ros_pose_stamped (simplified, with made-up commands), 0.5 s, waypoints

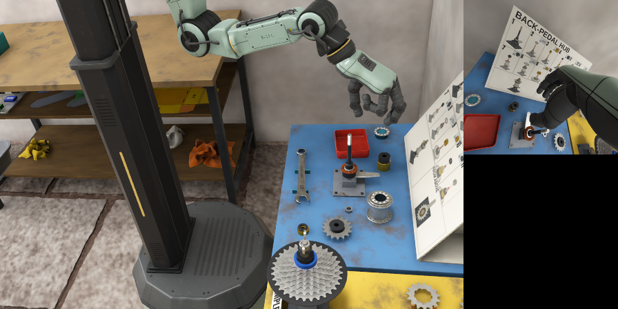R 600 -220 1008, 1 0 -100, 92 -39 1, 53, tips 20 20 149, 30 92 150, 8 92 150, -14 48 79. Base. Camera 491 -1179 1679, -20 76 -62, 98 14 -14
pose: {position: {x: 0.5999, y: -0.2198, z: 1.0083}, orientation: {x: 0.835, y: 0.551, z: 0.005, w: 0.004}}
gripper: {position: 0.0529}
thumb: {thumb_x: 0.0195, thumb_y: 0.0200, thumb_z: 0.1485}
index: {index_x: 0.0304, index_y: 0.0922, index_z: 0.1502}
middle: {middle_x: 0.0084, middle_y: 0.0918, middle_z: 0.1499}
ring: {ring_x: -0.0135, ring_y: 0.0485, ring_z: 0.0793}
base: {forward: 0.0000, left: 0.0000, turn_left: 0.000}

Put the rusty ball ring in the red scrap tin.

pose: {position: {x: 0.5427, y: -0.2582, z: 0.9862}, orientation: {x: 0.862, y: 0.507, z: -0.005, w: -0.009}}
gripper: {position: 0.0528}
thumb: {thumb_x: 0.0196, thumb_y: 0.0206, thumb_z: 0.1485}
ring: {ring_x: -0.0136, ring_y: 0.0485, ring_z: 0.0787}
base: {forward: -0.0001, left: 0.0000, turn_left: 0.000}
